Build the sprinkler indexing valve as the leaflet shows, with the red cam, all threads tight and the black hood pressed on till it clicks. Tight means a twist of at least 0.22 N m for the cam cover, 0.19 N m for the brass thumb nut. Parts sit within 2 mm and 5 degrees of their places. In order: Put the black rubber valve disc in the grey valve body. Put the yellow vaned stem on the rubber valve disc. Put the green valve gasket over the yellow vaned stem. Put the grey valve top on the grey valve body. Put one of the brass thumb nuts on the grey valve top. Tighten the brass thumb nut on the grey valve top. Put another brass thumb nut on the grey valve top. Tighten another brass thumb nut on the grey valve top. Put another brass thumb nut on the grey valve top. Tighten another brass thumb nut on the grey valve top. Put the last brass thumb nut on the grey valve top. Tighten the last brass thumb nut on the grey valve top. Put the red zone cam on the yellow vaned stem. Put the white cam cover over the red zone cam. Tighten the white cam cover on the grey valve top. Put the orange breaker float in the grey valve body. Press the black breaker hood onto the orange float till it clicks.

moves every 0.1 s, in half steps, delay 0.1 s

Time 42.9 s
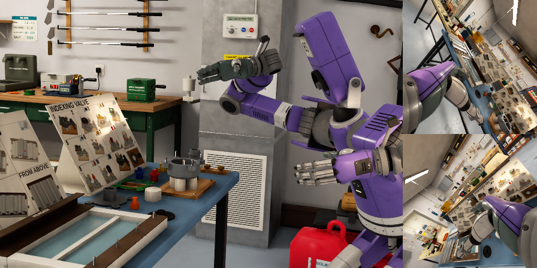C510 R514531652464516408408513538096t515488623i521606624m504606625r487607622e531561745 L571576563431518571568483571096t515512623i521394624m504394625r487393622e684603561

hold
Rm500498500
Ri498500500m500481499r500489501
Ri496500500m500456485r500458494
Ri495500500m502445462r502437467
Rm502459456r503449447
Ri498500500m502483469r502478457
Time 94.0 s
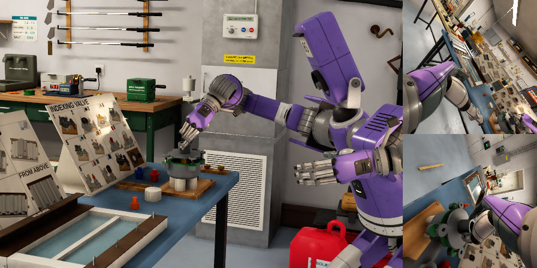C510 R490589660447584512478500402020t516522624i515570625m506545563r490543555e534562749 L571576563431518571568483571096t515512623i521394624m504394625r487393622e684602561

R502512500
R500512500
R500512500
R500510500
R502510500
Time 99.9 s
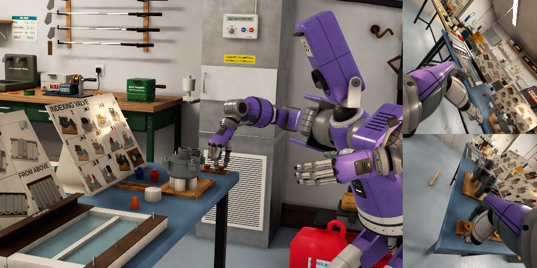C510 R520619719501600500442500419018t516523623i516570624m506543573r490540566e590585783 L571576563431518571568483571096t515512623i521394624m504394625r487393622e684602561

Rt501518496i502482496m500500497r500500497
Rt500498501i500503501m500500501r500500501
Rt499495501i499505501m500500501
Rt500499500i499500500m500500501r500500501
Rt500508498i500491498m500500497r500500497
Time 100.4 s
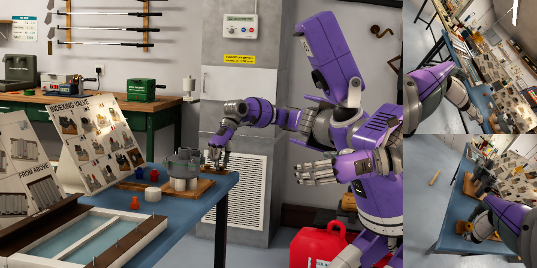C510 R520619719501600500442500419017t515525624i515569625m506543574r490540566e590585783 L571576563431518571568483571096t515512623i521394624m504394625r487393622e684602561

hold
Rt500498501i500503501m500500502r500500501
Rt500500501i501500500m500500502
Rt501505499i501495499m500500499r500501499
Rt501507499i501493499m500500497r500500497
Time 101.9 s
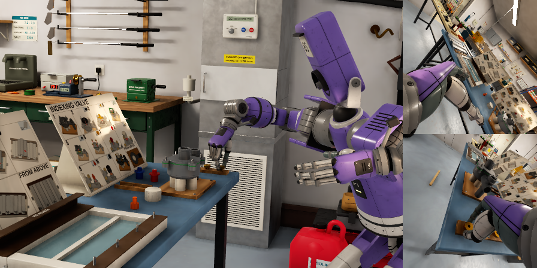C510 R520618719501600500442500419009t515529624i515564625m507543564r490541557e590585783 L571576563431518571568483571096t515512623i521394624m504394625r487393622e684602561

R496424491500506500500
R493414480500514500500
R483424453500520500500
R475442424500524500500
R469460408500524500500
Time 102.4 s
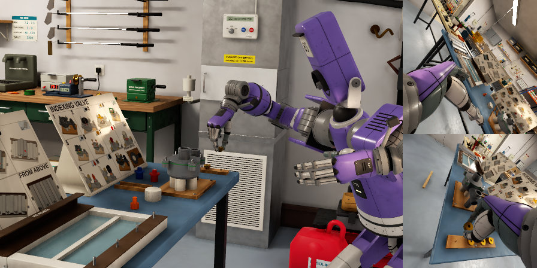C510 R518599712500600500433500425010t515529624i515564625m507544563r490542556e580581782 L571576563431518571568483571096t515512623i521394624m504394625r487393622e684602561

R467470406500524500500
R468474402500524500500
R468474402500526502500
R468474402500526502500
R468476404500524502500e414450422
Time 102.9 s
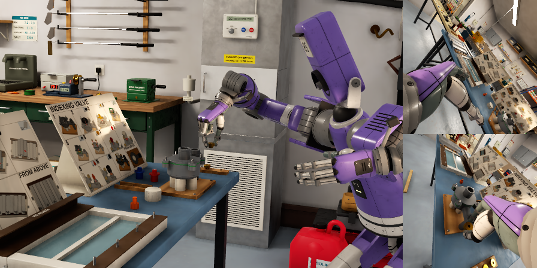C510 R509592687500600500418501442010t515529624i515564625m507544563r490542556e554570771 L571576563431518571568483571096t515512623i521394624m504394625r487393622e684602561

R471484415500522500500
R477490426500520500500
R485508451500514502500
R491520471500510502500
R496516491
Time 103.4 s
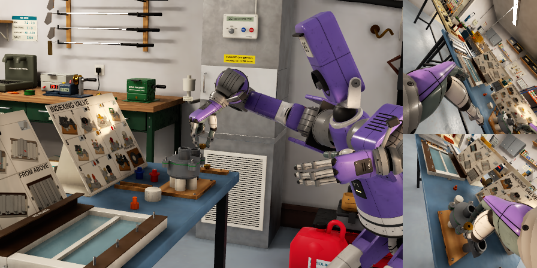C510 R503590668500600501410501457010t515529624i515564625m507544563r490542556e536561752 L571576562431518571568483571096t515512623i521394624m504394625r487393622e684602561

R499506498
hold
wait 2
R502502500
R502504499
R500508498
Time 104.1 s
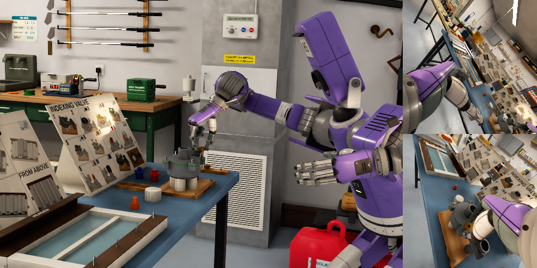C510 R503592668500600500409500458010t515529624i515564625m507544563r490542556e535561751 L571576563431518571568483571096t515512623i521394624m504394625r487393622e684602561

R500510500
R500512500
R500512500
R500510500
R500506500
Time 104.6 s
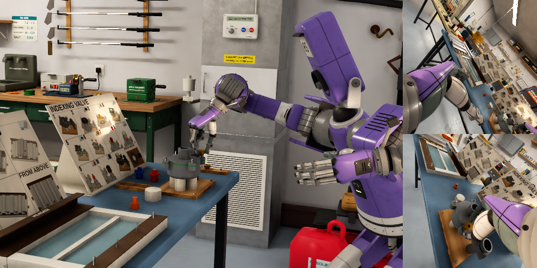C510 R503594667500600500409501458010t515529624i515564625m507544563r490542556e535562751 L571576563431518571568483571096t515512623i521394624m504394625r487393622e684602561

hold
hold
R500502500500530500500
R500502500500560500500
R500500500500572500500e473474448
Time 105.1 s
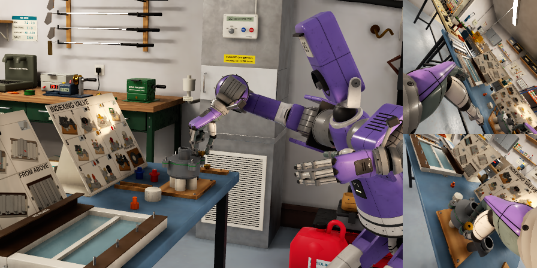C510 R503595668500600500404500471010t514529624i515564625m507544563r490542556e534562750 L571576563431518571568483571096t515512623i521394624m504394625r487393622e684602561

R500500500500570500500
R500500500502572500500t503507499m500501499r500501500
R500502498502572500500e479468435
R500502498502572500500e490448438
R500500500502568500500e495450443
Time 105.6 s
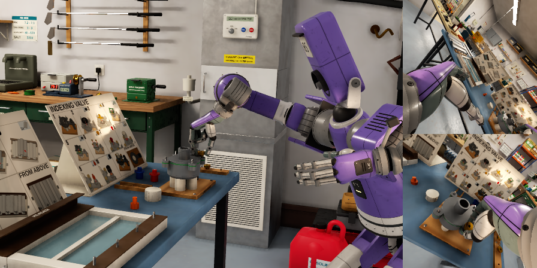C510 R503595667500600500406500535010t514529624i515564625m507545563r490543556e528556735 L571576563431518571568483571096t515512623i521394624m504394625r487393622e684602561

R500500500502544500500
R500502500500518500500
hold
hold
Rt502505499i501494499
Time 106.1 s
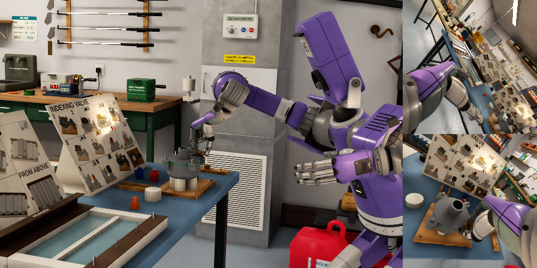C510 R503595668500600500419500558010t514529624i515564625m507545562r490543556e527549728 L571576563431518571568483571096t515512623i521394624m504394625r487393622e684602561

Rt500502500i500498500
Rt500499500i500501500
Rt500499500
Rt500498500i500502500
Rt500497500i500502500
Ri500503500
Rt500497500i500502500m500499503r500499503
Rt501498500m500498507r500499505
Ri500501500m500498507r500499505
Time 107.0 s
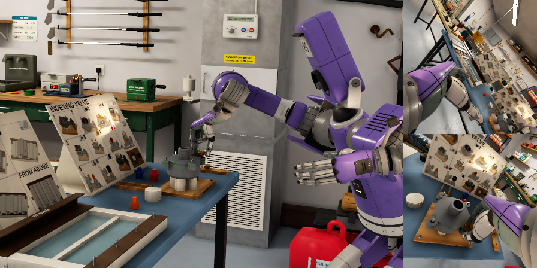C510 R503595667500600500419500558017t514525624i515568625m507545563r490543556e527549728 L571576563431518571568483571096t515512623i521394624m504394625r487393622e684602561

Rm499499507r500499505
Rm499500505r500499505
Rm500501503r500499504
Rm500501502r500499503
hold
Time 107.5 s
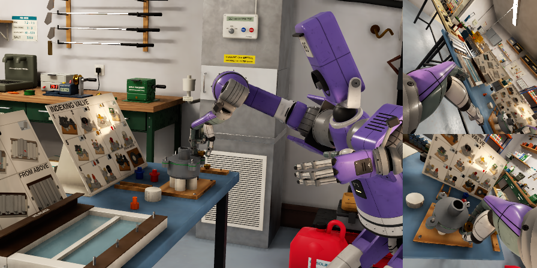C510 R503595667500600500419500558018t515524624i515570625m506543573r490541565e527549728 L571576563431518571568483571096t515512623i521394624m504394625r487393622e684602561

R500500498
R494498492
R492498484
R508500475e501480478
R529500474e506470477
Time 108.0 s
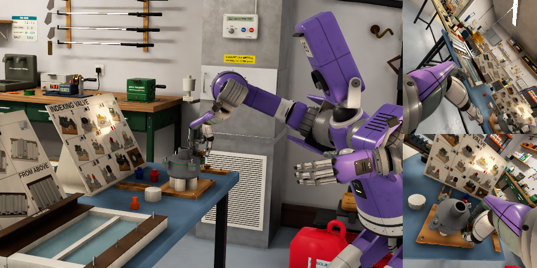C510 R502595665500600500419500558018t515524624i515570625m506544574r490540566e527549726 L571576563431518571568483571096t515512623i521394624m504394625r487393622e684602561

R533498490e508476494
R531500509
R530502528i499489499
R522500538i499483498
R482500541i499479498
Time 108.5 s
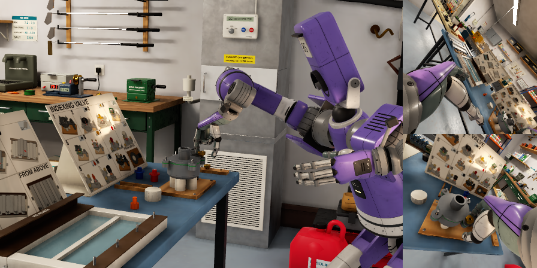C510 R508595667500600500418500558024t515524624i515582626m506544574r490540566e528545726 L570576563431518571568483571096t515512623i521394624m504394625r487393622e684602561

R435500538i501484498
R433502521i500494499
R458502496i500503501
R471500475t505509499i500507501
R480500462t510513500e492490465
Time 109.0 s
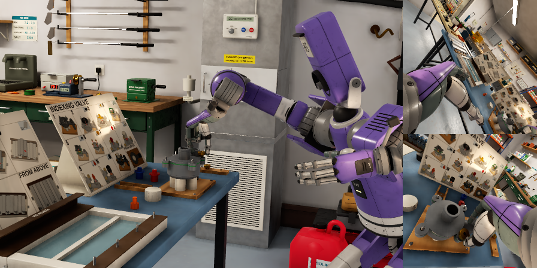C510 R499595671501600500418501558027t505512624i515565625m506544574r490540566e529548731 L571576563431518571568483571096t515512623i521394624m504394625r487393622e684602561

R519500457t514518499e495484462
R561500461t510520498e496484464
R566500481t502505499e500488484
R544500506t498497501
R530502528t497495501i499491499
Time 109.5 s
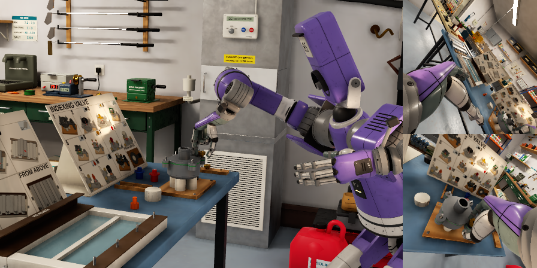C510 R506595663499600500418499558018t518529623i517580626m506544574r490540566e527545723 L570576562431518571568483571096t515512623i521394624m504394625r487393622e684602561

R522500538t497496501i498484499
R480500540i499480498
R435500538i500485498
R431502521i500496499
R458500496i500503501
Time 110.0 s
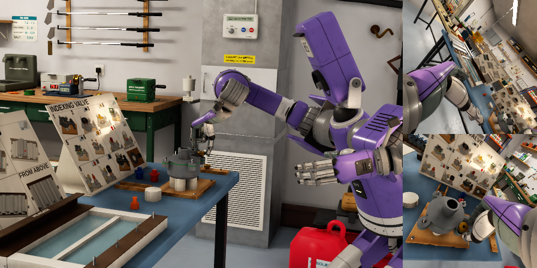C510 R501595672501600500419500558020t512519625i515564625m506544574r490540566e529548732 L571576563431518571568483571096t515512623i521394624m504394625r487393622e684602561

R473500475t506509499i500505501
R480500462t510513499e492490465
R517500455t515517499i500502500e495482462
R559500459t512520498
R566500481t503506500
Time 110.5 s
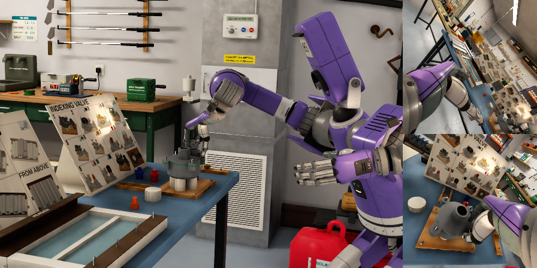C510 R500595664500600500419500558016t517525624i515569625m506544574r490540566e528547726 L570576562431518571568483571096t515512623i521394624m504394625r487393622e684602561

R544500506t497498501
R530502528t496495501
R524500539i499485498
R482498541i499481498
R435500538t499499500i500485498
